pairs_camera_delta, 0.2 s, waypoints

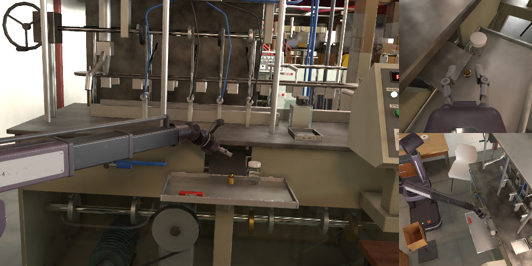R 107 79 1589, 72 44 54, 50 21 -84, 34. Camera 548, 4 -98 -21

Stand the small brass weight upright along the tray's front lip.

position x=-1 y=+25 z=+5 rotation rx=+0.6 ry=+0.2 rz=-1.0
